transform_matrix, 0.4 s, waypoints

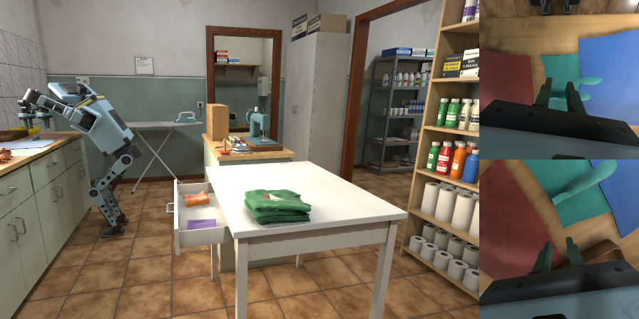R 585 -47 981, 0 0 -100, 38 92 0, 28. L 428 24 992, 1 -1 -100, 25 97 0, 27. Base. Camera -594 2554 1291, -23 -94 -25, -97 23 1
right matrix: -0.925 0.381 -0.004 0.585 0.381 0.925 0.000 -0.047 0.004 -0.001 -1.000 0.981; gripper: 0.028
left matrix: -0.968 0.251 0.009 0.428 0.251 0.968 -0.006 0.024 -0.010 -0.003 -1.000 0.992; gripper: 0.027
base: 0.000 0.000 0.000

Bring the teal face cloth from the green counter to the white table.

right matrix: -0.982 0.189 0.000 0.584 0.189 0.982 -0.002 -0.007 0.000 -0.002 -1.000 0.945
left matrix: -0.996 -0.083 0.008 0.405 -0.083 0.996 -0.007 0.000 -0.008 -0.007 -1.000 0.946
